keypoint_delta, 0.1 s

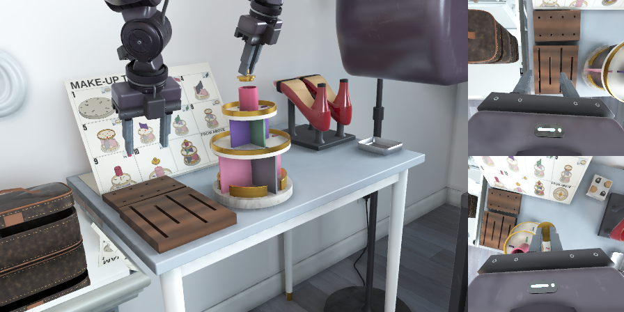R 23 116 982, -33 91 24, 59 0 80, 14. L -175 214 743, -18 94 29, 86 0 51, 56. Base. Camera 389, -2 32 95, 100 6 0

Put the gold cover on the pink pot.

R500482446504499506496499495 L500500500 B500500500
